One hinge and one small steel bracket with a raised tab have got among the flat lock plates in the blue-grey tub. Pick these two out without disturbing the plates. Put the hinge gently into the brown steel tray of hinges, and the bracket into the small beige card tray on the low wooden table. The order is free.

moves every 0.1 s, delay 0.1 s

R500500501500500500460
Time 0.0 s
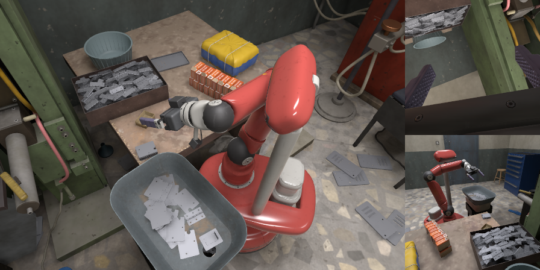C552 R468648391426545550439486422110e573641421

R503506496500497497460
R507516487501493493460
R512525480502490489460
R515531476503488487460
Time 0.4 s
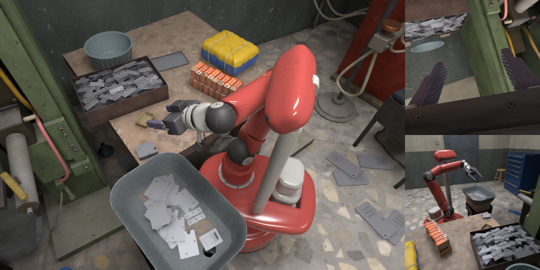C552 R471654386426550544445493417062e573642423

R516533474502486486460
R516533474502485486467
R515533474502484487500
R515533473501484488500
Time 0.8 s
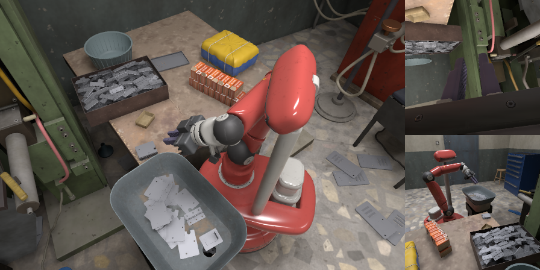C552 R477668375429563531464505407014e572642425

R516532474500484488500e492499509
R516531474500483488500
R516531475500483489500
R516531474500483489500
